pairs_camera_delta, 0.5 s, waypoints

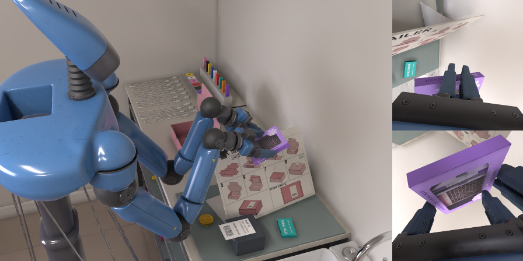R 245 47 1535, 84 8 53, -34 -69 64, 88. L 227 9 1618, 79 39 47, 57 -75 -33, 13. Base. Camera 1238, -2 -84 -54

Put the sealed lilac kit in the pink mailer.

R: position x=-1 y=-2 z=+2 rotation rx=+0.7 ry=-0.6 rz=-0.3 grip=-1 | L: position x=+2 y=+3 z=-4 rotation rx=-0.2 ry=+0.3 rz=+0.3 | base forward=-3 left=+10 turn_left=+0.8
